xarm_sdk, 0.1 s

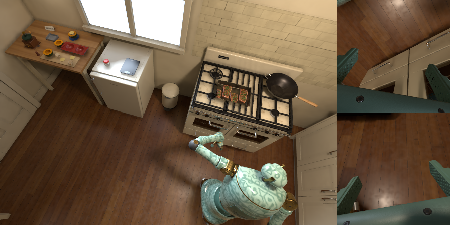R 207 -398 419, 73 23 -64, 40 -91 13, 110. L 389 347 724, 5 -18 -98, 56 82 -13, 110. Base. Camera -339 581 2474, 40 19 -90, 50 -86 4
right.set_servo_cartesian([206.6, -398.4, 418.9, 168.2, -48.9, 32.9])
right.set_gripper_position(850)
left.set_servo_cartesian([388.5, 347.5, 724.3, -172.7, 7.9, 146.9])
left.set_gripper_position(850)
base.move(0.0, 0.0, 0.0)

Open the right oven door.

right.set_servo_cartesian([206.4, -398.4, 418.9, 168.2, -48.9, 32.9])
left.set_servo_cartesian([390.5, 354.4, 729.0, -177.0, 7.7, 138.8])
